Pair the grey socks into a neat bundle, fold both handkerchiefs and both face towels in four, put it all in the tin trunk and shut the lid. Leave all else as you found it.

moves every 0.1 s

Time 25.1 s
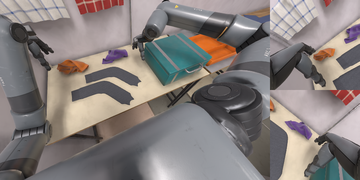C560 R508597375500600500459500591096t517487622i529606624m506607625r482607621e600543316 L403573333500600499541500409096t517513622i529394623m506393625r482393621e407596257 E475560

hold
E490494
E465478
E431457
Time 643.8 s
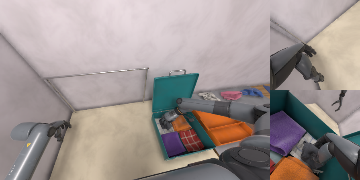C545 R567680334500600501402500482012t518534623i525563625m506563625r486558621e615569285 L389653304504598480518479404080t517502623i528406625m506405624r483406621e407612204 E490545

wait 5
R499501500t502521492
Rt501520493i499487496
R498501499t501514495i499490497m500495498r500500499
Rt500503499i500497499m500499499r500504500
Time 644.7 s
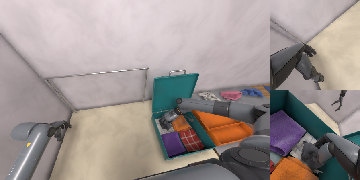C545 R567680334500600501402500482013t518534623i525563625m506563625r486558621e615569286 L389653304504598480518479404080t517502623i528406625m506405624r483406621e407612204 E490545

R499501499t499493501i500503500m500504500r499509500
R499500500t499496500i500501500m500501500r499506500
R498500500t499493500i501506500m500506500r499508500
R498501500t500498500i500503500m500502500r500502500
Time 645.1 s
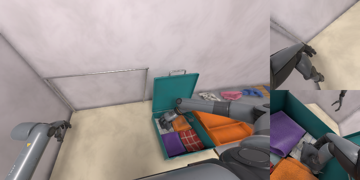C545 R566680334500600501402500482022t517527624i525565625m506566625r486566621e615569285 L389653304504598480518479404080t517502623i528406625m506405624r483406621e406612204 E490545

R497501499t500493499i501508499m500508500r499505500
Rt500497499i500504499m500504500r500501500e499497503
R498500500t500492499i501509499m500508500r499506500
R497501500i500504500m500506500
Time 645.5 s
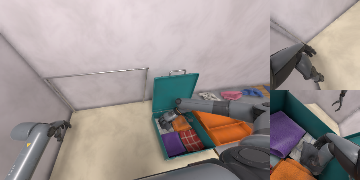C545 R565680334500600501402500482037t517520623i526574624m506573624r485571621e615568286 L389653304504598480518479404080t517502623i528406625m506405624r483406621e406612204 E490545

R497501499t500492500i500504501m500508500r499506500
R498501499t500493500i500502501r500505500
R498500499t500494500i500503500m500502500r500505500
R497500499t501495500i500503500m500501500r500505500
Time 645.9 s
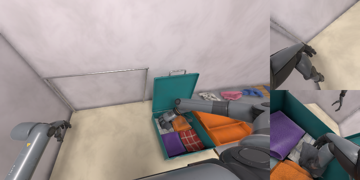C545 R564680333500600500402500482053t517511623i526578625m506581624r485578621e615568286 L389653304504598480518479404080t517502623i528406625m506405624r483406621e406612204 E490545

R497500500t501496500i500504500m500501500
hold
R499500500m500501500r500501500
Rt500501501
Rt500502501
